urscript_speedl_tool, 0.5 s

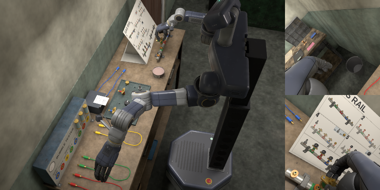R 89 1296 1548, 0 100 0, -95 0 30, 12, tips 15 33 124, 23 59 125, 6 60 125, -10 42 56, -22 41 51. L -183 1086 512, 0 100 0, 59 0 81, 96, tips 15 12 123, 21 -106 124, 4 -106 125, -13 -107 122, -28 -104 102. Base. Camera 1428, -3 78 63, 100 3 0

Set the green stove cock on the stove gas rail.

speedl(in_tool([-0.009, -0.002, 0.009, 0.00, -0.01, 0.00]), a=5) # right
rq_move(255) # right
set_thumb([0.000, 0.000, 0.000]) # right
set_index([0.000, 0.000, 0.000]) # right
set_middle([0.000, 0.000, 0.000]) # right
set_ring([0.000, 0.000, 0.000]) # right
set_little([0.000, 0.000, 0.000]) # right
speedl(in_tool([0.001, 0.000, 0.000, 0.00, 0.00, 0.00]), a=5) # left
rq_move(0) # left
set_thumb([0.000, 0.000, 0.000]) # left
set_index([0.000, 0.000, 0.000]) # left
set_middle([0.000, 0.000, 0.000]) # left
set_ring([0.000, 0.000, 0.000]) # left
set_little([0.000, 0.000, 0.000]) # left
set_base([0.000, 0.000, 0.000])
